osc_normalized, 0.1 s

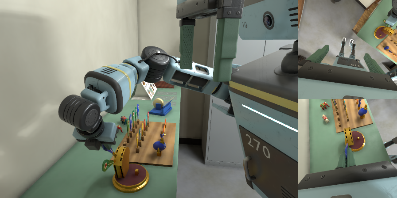R 528 -202 204, -24 -59 -77, -93 37 0, 3. L 365 95 486, 0 0 -100, 0 -100 0, 110. Base. Camera 503 379 525, -18 -94 -28, -98 20 -1

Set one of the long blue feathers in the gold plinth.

[-0.007, -0.004, -0.009, 0.000, 0.000, 0.000, 1.00, 0.000, 0.000, 0.000, 0.000, 0.000, 0.000, -1.00, 0.000, 0.000, 0.000]
